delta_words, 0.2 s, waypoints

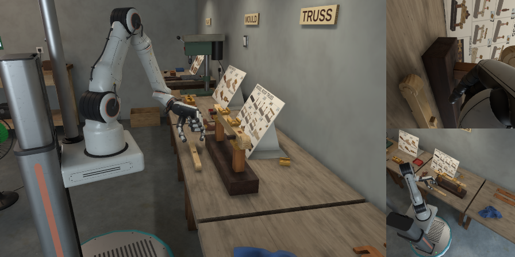R -11 511 1202, 10 64 -76, 99 -1 12, 37, tips 21 26 176, 21 107 178, 9 62 105, -14 57 93, -30 56 84. Base. Camera 592, -1 36 93, 100 2 0

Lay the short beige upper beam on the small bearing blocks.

R right 1 down 11 near 9 close 8t500505500i500494500m500500500r500500500l500500500 B500500500
